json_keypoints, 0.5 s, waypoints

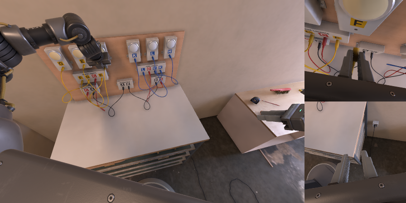R 489 -388 332, 44 48 -76, 74 -67 1, 25. L 657 428 350, 53 23 -82, 40 -92 0, 11. Base. Head 12 50. Camera 127 16 746, 63 14 -77, 21 -98 0
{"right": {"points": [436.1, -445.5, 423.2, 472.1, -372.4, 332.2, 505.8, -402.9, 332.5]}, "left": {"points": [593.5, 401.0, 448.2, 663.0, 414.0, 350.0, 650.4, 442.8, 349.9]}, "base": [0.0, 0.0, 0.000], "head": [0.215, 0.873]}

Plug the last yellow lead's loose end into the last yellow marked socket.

{"right": {"points": [435.0, -445.6, 423.5, 471.0, -372.5, 332.5, 504.7, -402.9, 332.8]}, "left": {"points": [599.7, 400.9, 446.6, 665.8, 421.2, 348.1, 657.3, 439.2, 348.1]}}
